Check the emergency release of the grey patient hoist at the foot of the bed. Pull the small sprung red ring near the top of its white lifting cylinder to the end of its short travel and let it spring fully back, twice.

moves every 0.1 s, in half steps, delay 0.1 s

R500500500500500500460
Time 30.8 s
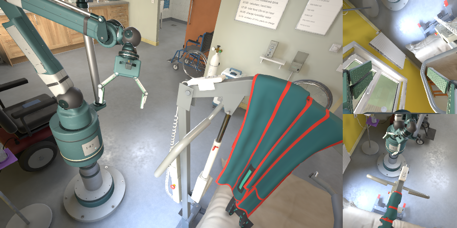C540 R455632421492584446597518514164e306536492

R503502485500502496460
R507506462502504487460
R511510441503508480500
R515512428505510475500
R518512420504510473460
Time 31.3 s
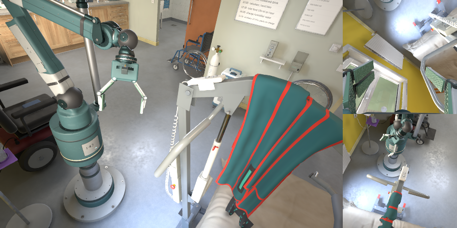C540 R457634411499586449599507510147e307536498

R518512420503512471460
R520514419503514471460
R522514415504514473460
R525516411506516474460
R528518410510518472460
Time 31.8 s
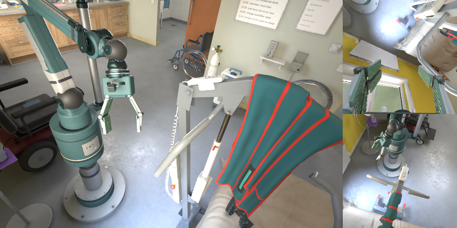C540 R462638388514588455598482496110e320533509

R533520405514520472460
R535520401517524473464
R541520403520526473500
R542520409523526476500
R542520418527526478500
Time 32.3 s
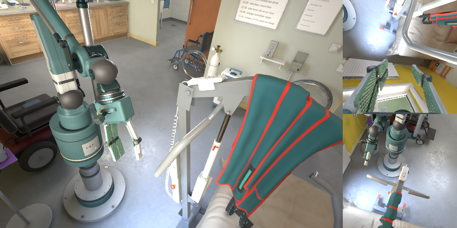C540 R471643364528590466589462473079e345526501

R542522427529526482500
R541520437530526484500
R542518443531526486500
R541516450533524489500
R542516456534524491500
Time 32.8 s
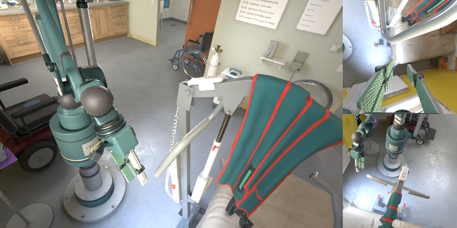C540 R483649345537592484571461441048e366524478

R542516464535524493500
R540516469537522493500
R540516474538520495500
R542516477538520495500
R542514484538520495500
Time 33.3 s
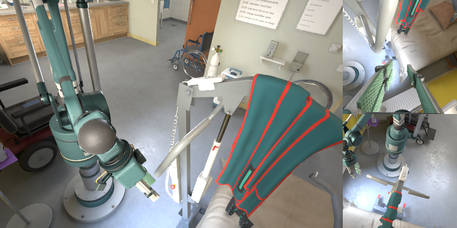C540 R496654335543590511551486415048e382527454

R539514488539518497500
R540512494540518499500
R544512497541518500500
R542512502541516500500
R540512503541514500500
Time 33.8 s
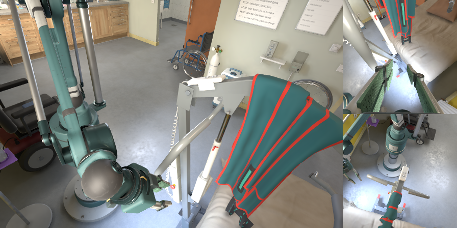C540 R507658332548581535534520408048e393534433

R541510508542514502500
R543512513542512502500
R544510517542512502500
R543510520543512504500
R543510524543510504500
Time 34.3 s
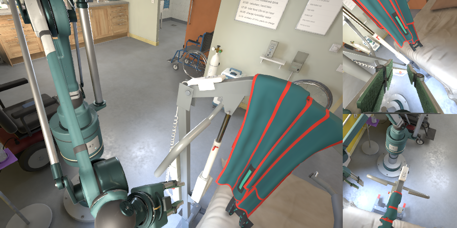C540 R519661336552563557521556420048e404544416

R546508530543508504500
R547508536544506506500
R547508540544506506500
R547508545545506507500
R549506553545504507500
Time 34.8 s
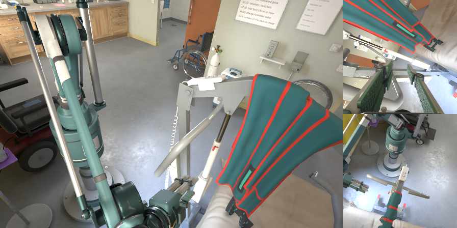C540 R532663345554539575511585448048e414555404

R552508563543500508500
R555506572543500508500
R555504577541498508500
R553502581535496506500
R545502574527494504500
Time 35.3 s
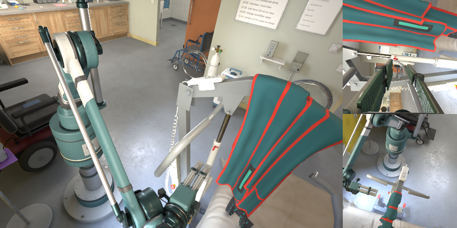C540 R547665364551512585502599485048e427565400

R536502562520494503500
R526500547513496502500
R516498534507498501500
R510498518503498501500
R505500509
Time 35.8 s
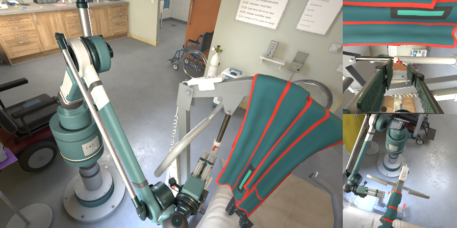C540 R554665378548500588500600500048e435569402

R502500504
R501500502502500499500
hold
hold
R508498511
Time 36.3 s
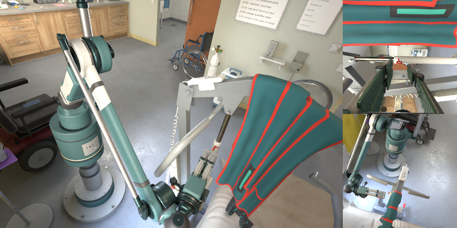C540 R555665379547500588500600500048e436569402

R517498523
R522496531
R522496531
R519498531
R513500525
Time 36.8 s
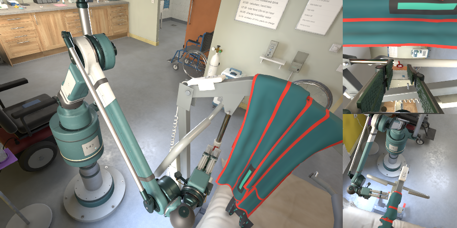C540 R560664386547500588500600500048e438568405

R510500518
R506500511
R502500504
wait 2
R500500500500500500474
hold
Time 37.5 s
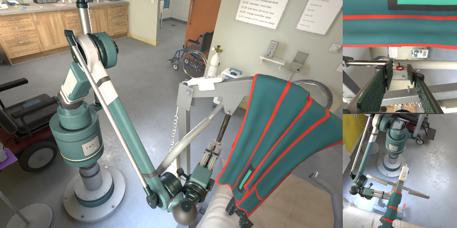C540 R562664389547500588500600500048e439567407

hold
hold
hold
hold
R501494502
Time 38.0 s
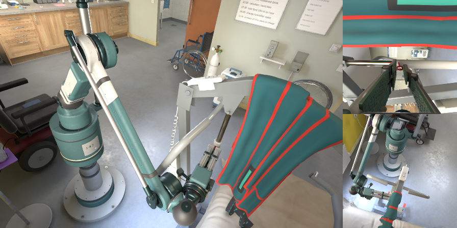C540 R562664389547500588500600500022e439567407

R501488502
R501480502
R501476502
R501476502
R501480502
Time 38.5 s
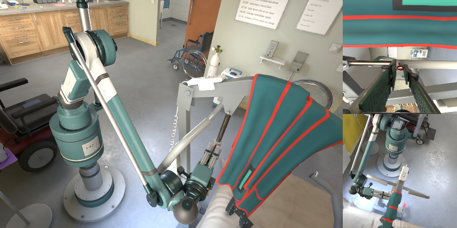C540 R562661389547501588500600499024e438565408

R500484504
hold
hold
R500490504504500498540
R500490504504500498540
R500490504504500498540
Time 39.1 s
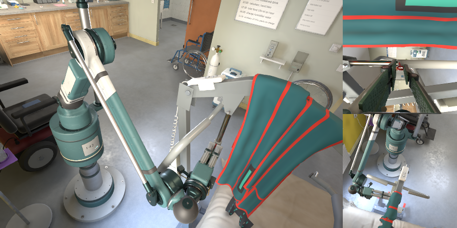C540 R562660388547502588499600498025e437564409

R500490504504500500540
R502490504506500499540
R501492506504500498535
hold
hold
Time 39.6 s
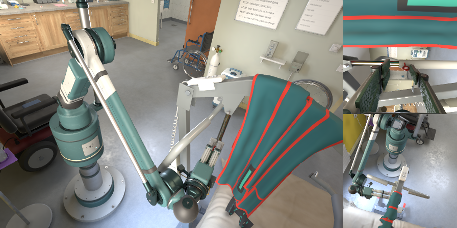C540 R562659389548501588500600499065e437564410

hold
hold
R502502499
R500516500
R499530498
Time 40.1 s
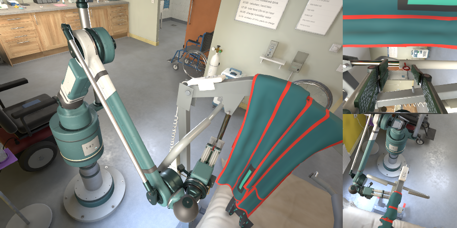C540 R562659389548501588500600499077e437564410

R499526498
R502516499
R500508500500500500500
R500502500
hold
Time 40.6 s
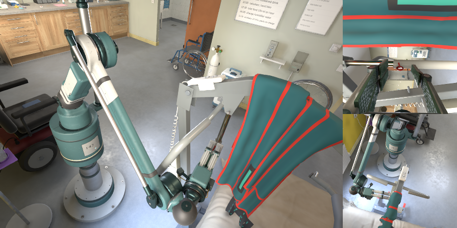C540 R562664389548500588500600500077e439567407

hold
R500500500500500500460
R500500500500500500460
R500500500500500500460
hold
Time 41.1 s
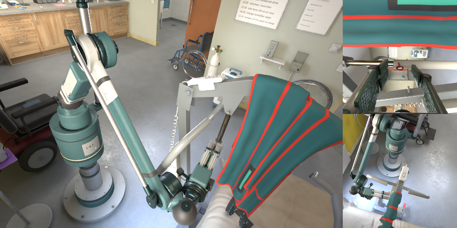C540 R562664389548500588500600500070e439567407

R500500500500500500461
hold
hold
hold
hold
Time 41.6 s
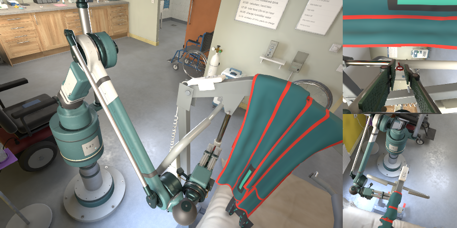C540 R562664389548500588500600500024e439567407

hold
R501498502
R501492502
R501482502
R501476502
R501476502
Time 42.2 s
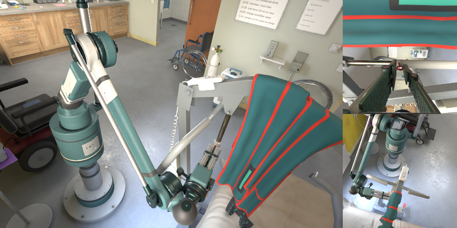C540 R562663389548500588500600500023e438566408

R501478502
R501482502
R502486504
hold
R501490506504500498507
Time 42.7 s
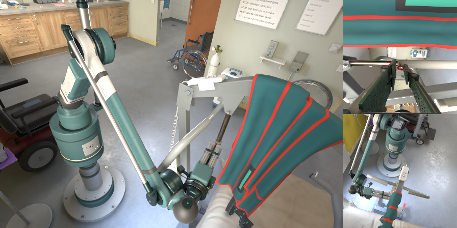C540 R562660388547502588499600498025e437564409

hold
hold
hold
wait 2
R503490505504500500540
R503490505504500500540
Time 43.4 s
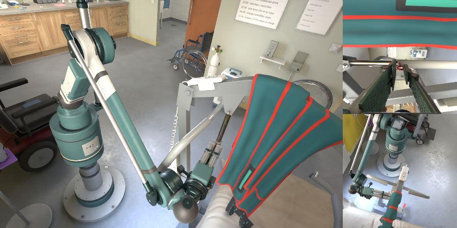C540 R562660388547502588499600498025e437564409

R501492506505500497535
hold
hold
hold
hold
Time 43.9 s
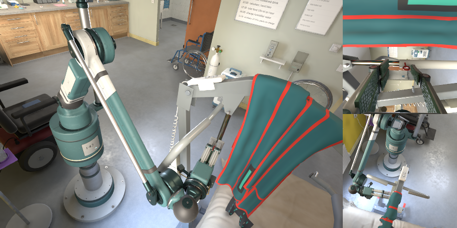C540 R562658389547500588500600500077e437564409

hold
R495500491
R488500474
R478500455500502500500
R467500438
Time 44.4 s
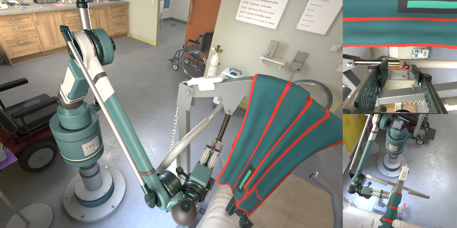C540 R560658387548500588500600500077e437565408

R459500424500504500500
R455500413500506500500
R453498414500506500500
R457500421500508500500
R466500437500508500500
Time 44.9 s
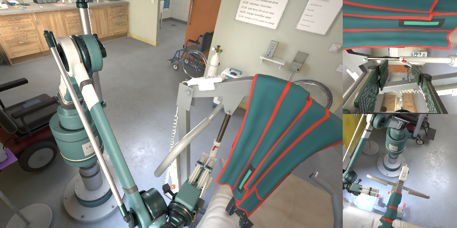C540 R548658363552500585500600500077e430567399

R473500451500506500500
R486500469500504500500
hold
R502500499
R501500502
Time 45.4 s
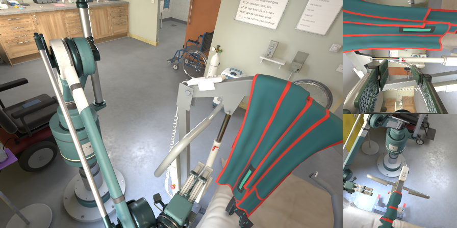C540 R543658354556500583500600500077e426568395

hold
R501500502
hold
R500500500
hold
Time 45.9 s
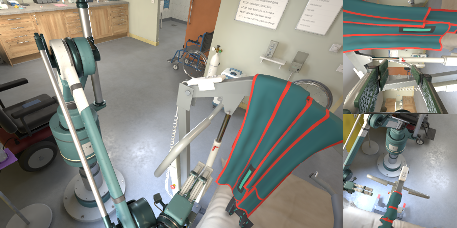C540 R543659354556500583500600500077e426568395

hold
hold
hold
hold
hold
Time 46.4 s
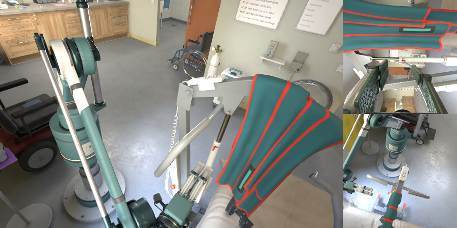C540 R543659354556500583500600500077e426568395

done
